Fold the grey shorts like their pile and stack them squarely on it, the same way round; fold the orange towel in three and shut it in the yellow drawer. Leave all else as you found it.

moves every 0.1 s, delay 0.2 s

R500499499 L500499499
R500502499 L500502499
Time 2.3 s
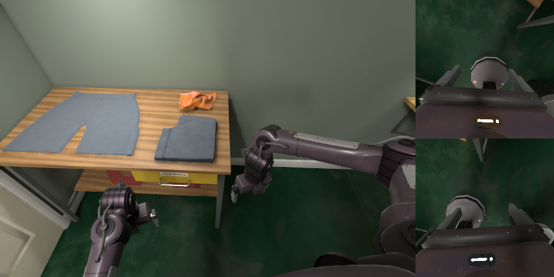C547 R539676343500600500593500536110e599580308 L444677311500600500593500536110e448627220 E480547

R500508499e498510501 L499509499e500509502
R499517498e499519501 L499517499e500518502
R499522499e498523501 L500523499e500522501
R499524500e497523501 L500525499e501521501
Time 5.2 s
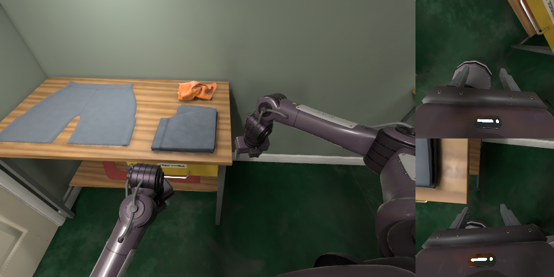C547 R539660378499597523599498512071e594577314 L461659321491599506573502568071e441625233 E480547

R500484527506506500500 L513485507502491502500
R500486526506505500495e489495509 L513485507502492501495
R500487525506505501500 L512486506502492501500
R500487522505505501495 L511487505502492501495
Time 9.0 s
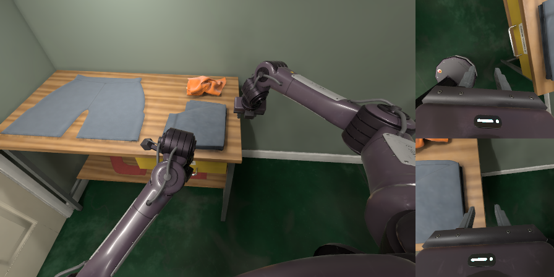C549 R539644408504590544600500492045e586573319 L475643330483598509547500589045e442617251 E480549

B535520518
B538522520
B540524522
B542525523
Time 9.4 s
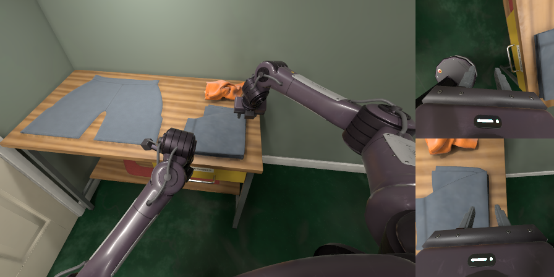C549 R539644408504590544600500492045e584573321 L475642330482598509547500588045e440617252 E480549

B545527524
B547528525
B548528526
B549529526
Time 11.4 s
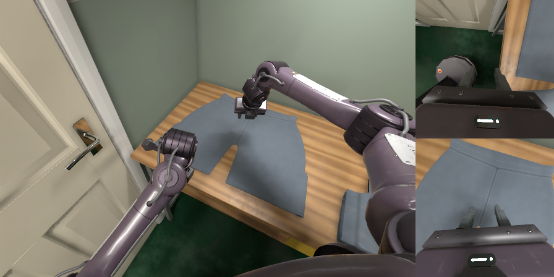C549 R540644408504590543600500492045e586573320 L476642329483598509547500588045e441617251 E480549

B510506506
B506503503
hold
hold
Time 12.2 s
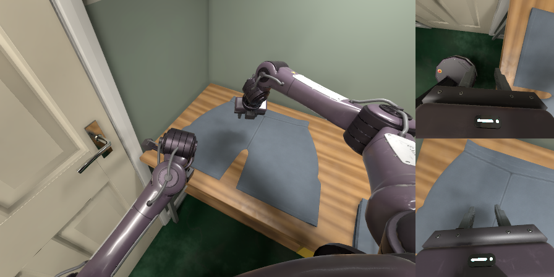C549 R540644408504590544600500492045e585573320 L476642330482598509547500588045e441617252 E480549

B507498500
B515494500
L500500501 B524490500
R500502502 B531488500
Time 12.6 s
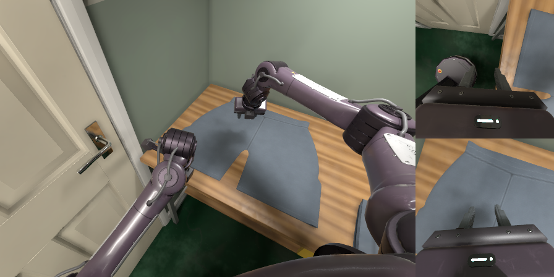C549 R540644408504590544600500492045e585573321 L476642330483598510547500588045e441617253 E480549

B538486500
B542484500
B544483500
B544484499
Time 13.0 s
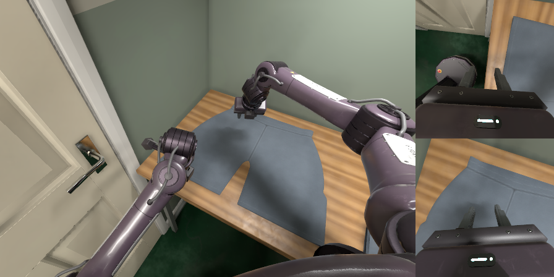C549 R540645409504590543600500492045e584573318 L476643330483598509547500588045e441617250 E480549

B543484499
B540485500
B535486500
B529489500
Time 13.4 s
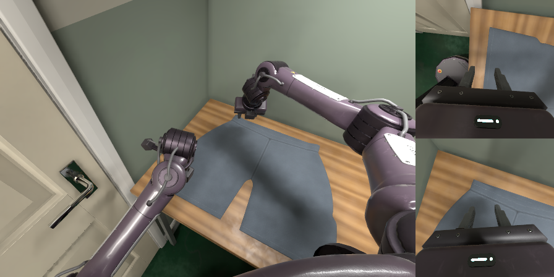C549 R540644408504590543600500492045e585573317 L476643330483598509547500588045e441617249 E480549

B522492500
B513495500
hold
hold
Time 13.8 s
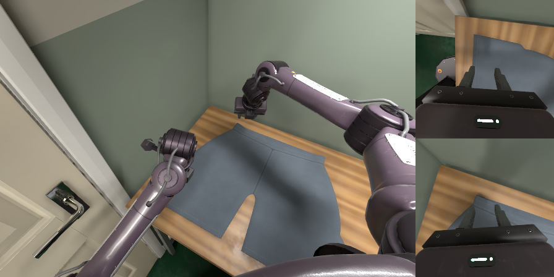C549 R540645407504590543600500492045e585573319 L476643329482598509547500588045e440617250 E480549

hold
hold
hold
hold
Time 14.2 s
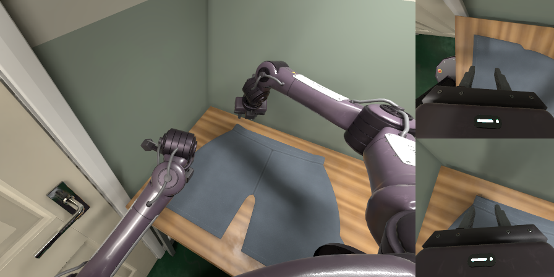C549 R540644408504590544600500492045e585573321 L476642330482598510547500588045e441617252 E480549

hold
hold
hold
hold
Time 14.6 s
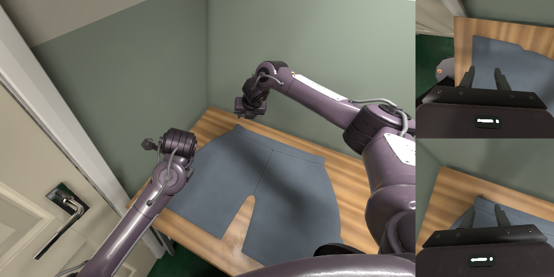C549 R540644408504590543600500492045e585573320 L476642330483598509547500588045e441617251 E480549

E501502
E510515
E521531
E525537
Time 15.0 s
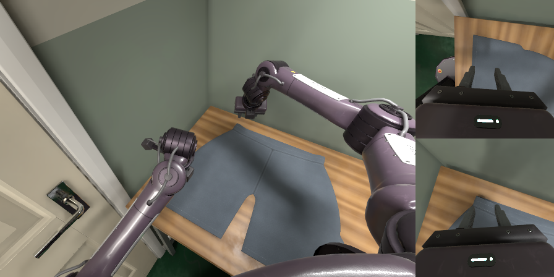C549 R540644408504590543600500491045e585573320 L476642330483598509547500588045e441617252 E480549

E518527
hold
hold
hold
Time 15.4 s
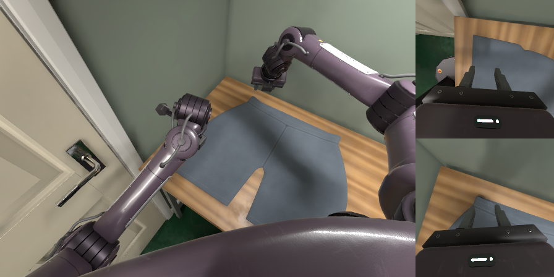C557 R556642406508590543598500482045e593570314 L485640334483598511555500584045e443615259 E485557

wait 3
R498502499 L496503500
R497506499 L493508502500500499500
R496509499499500500500 L491511503499500499500
R495510500 L490513503
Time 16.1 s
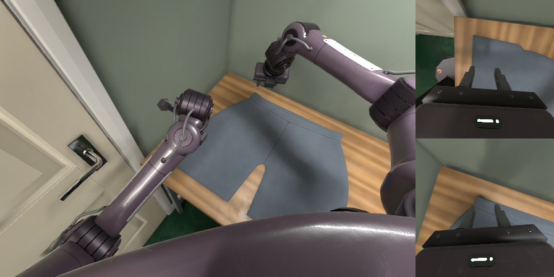C557 R557642406508590543598500482045e593571314 L485641334484598511555500583045e443615260 E486557

R495512500 L489514504500501499500
R495513499499501500500 L487515504499501498500
R495514500 L487516504
R494514500 L487517505500500499500
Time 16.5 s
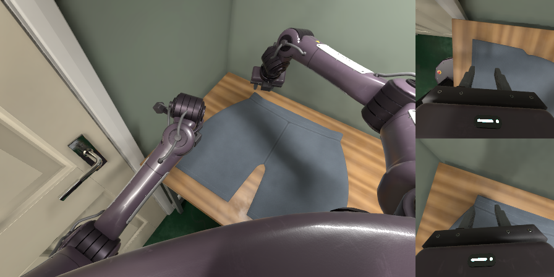C557 R555648406508590542598500482045e591572314 L481646336485598510556500583045e443616257 E486557

R495515500499500501500 L486517505500500499500
R494514500 L487516505499500499500
R495513500499500500500 L487516505499501499500
R495513500 L488515505
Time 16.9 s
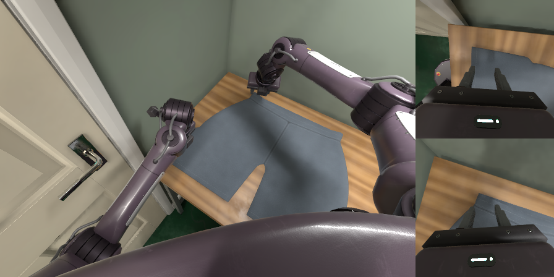C557 R553655407508591540598500481045e587575316 L475654339487599509556500583045e444617254 E486557

R495512499 L488514504500500499500
R495511499500501500500 L489512503499500498500
R497509499499501500500 L491511502
R496507499 L493509502
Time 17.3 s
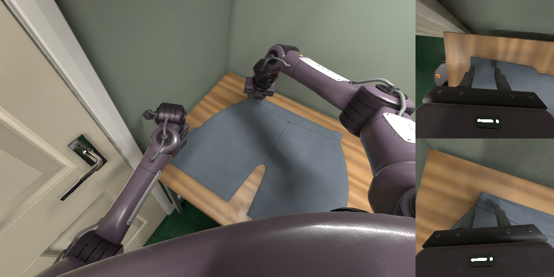C557 R551661407508592539598500481045e583578316 L470661342489599507556500583045e445618253 E486557

L496504501
hold
L499499499
hold
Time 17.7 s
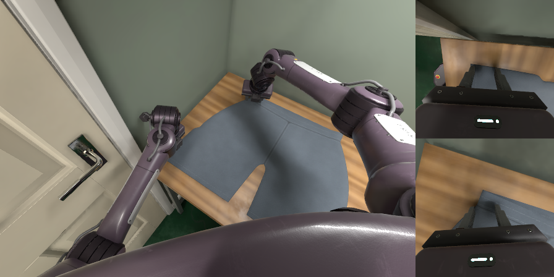C557 R550665408508592538598500480045e580579317 L467666343490599507556500583045e446618253 E486557

hold
hold
R499500499
R500501499 L500501499
R500501499
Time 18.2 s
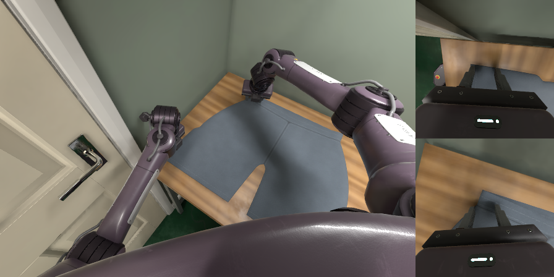C557 R550665408508592538598500480045e580579317 L467666343490599507556500583045e446618253 E486557

R500501499
R499501500 L499501499
R500501500
R500500499 L499501498
